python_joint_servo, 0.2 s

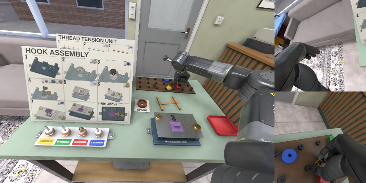R joints 127 70 -122 84 -117 84 -88, 515 -587 23, 0 0 -100, 22 -98 0, 4, tips 15 33 124, 15 62 125, 6 43 73, -10 40 65, -21 39 59. L joints 132 68 -67 100 92 -109 32, 419 369 312, 0 0 -100, -100 0 0, 96, tips 15 12 123, 21 -106 124, 4 -106 125, -13 -107 122, -28 -104 102. Torso joints 184. Base. Head -29 32. Camera 153 -44 415, 65 -41 -64, -48 -88 8
right.servo_j([2.208, 1.218, -2.138, 1.457, -2.049, 1.469, -1.540])
right.gripper.move(0.004)
right.move_thumb(0.015, 0.033, 0.124)
right.move_index(0.015, 0.062, 0.125)
right.move_middle(0.006, 0.043, 0.073)
right.move_ring(-0.010, 0.040, 0.065)
right.move_little(-0.021, 0.039, 0.059)
left.servo_j([2.302, 1.182, -1.171, 1.745, 1.600, -1.902, 0.563])
left.gripper.move(0.096)
left.move_thumb(0.015, 0.012, 0.123)
left.move_index(0.021, -0.106, 0.124)
left.move_middle(0.004, -0.106, 0.125)
left.move_ring(-0.013, -0.107, 0.122)
left.move_little(-0.028, -0.104, 0.102)
torso.move(0.184)
base.move(0.000, 0.000, 0.000)
head.move(-0.505, 0.560)

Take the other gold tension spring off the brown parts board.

right.gripper.move(0.001)
right.move_thumb(0.015, 0.036, 0.124)
right.move_index(0.015, 0.060, 0.124)
right.move_middle(0.006, 0.043, 0.070)
right.move_ring(-0.010, 0.040, 0.063)
right.move_little(-0.021, 0.039, 0.057)
head.move(-0.504, 0.560)
